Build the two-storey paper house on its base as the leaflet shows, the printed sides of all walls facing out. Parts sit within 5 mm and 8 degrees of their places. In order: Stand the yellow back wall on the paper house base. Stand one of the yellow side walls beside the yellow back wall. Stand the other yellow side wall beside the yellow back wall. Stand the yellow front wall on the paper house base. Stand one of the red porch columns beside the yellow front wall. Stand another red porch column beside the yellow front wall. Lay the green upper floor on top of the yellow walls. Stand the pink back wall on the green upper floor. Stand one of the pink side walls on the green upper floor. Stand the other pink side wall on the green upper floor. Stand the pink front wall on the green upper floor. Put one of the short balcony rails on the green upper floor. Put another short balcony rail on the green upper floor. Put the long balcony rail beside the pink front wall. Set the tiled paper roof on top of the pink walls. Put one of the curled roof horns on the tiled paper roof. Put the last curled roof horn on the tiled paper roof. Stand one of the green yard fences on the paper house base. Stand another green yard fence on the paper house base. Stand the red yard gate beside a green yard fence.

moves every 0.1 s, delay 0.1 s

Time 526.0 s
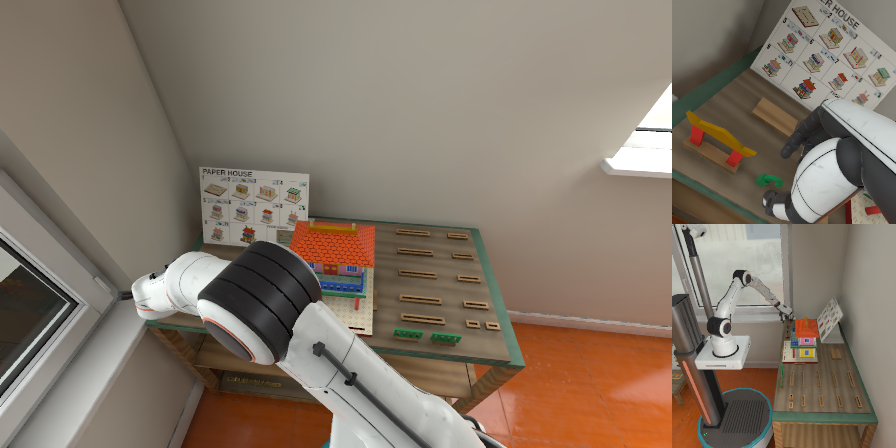C544 R405690365495600500511500599033t522529676i521604678m509561606r486557594l470555585e482564290

hold
R501499500
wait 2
R501505501500500502500t500503500i500498500
R501512502499500504500t500508500i500492500
R502518502t500502500i500498500m500500499
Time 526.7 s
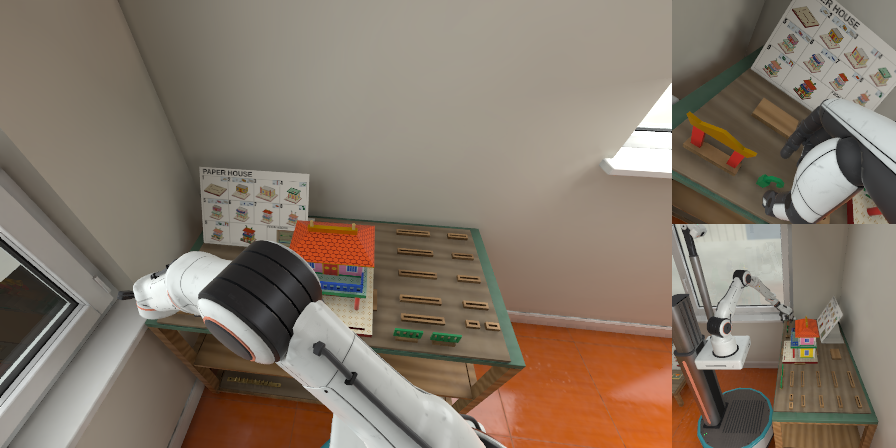C544 R405691366494600500511500599032t522529676i521604678m509561606r486557594l470555585e482564290

R501519501t500505499i500494499m500500497r500500498l500500498
R500519500t500502500i500496500m500501500r500501500l501500500
R501518499t500503500r500500501l500500501
R501513499t500502501i500497501r500500501
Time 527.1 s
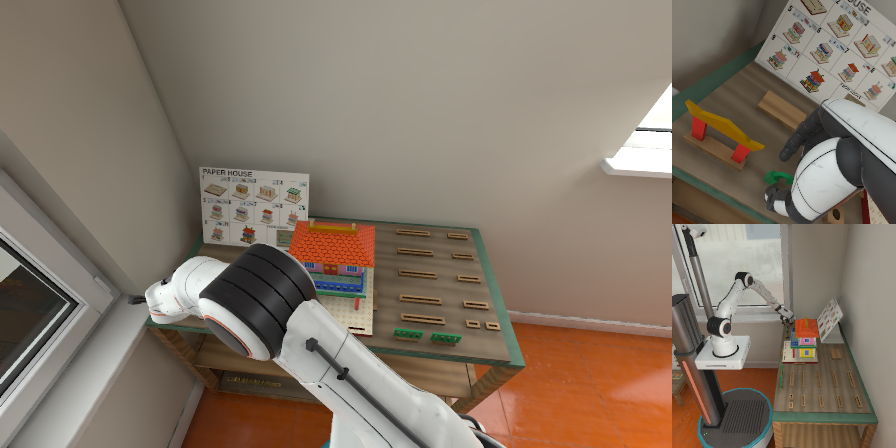C544 R405700366492600499511502599022t522535676i522597678m509562604r486557593l470555584e480568292

R501506499t499500500i500499500
R501502499t500505499i500494498m500500498r500500498l501500498
Rt500501500i500498499m500499500r499500500l501500500
Rt500504499i500495499m500500499r500500499l501500499
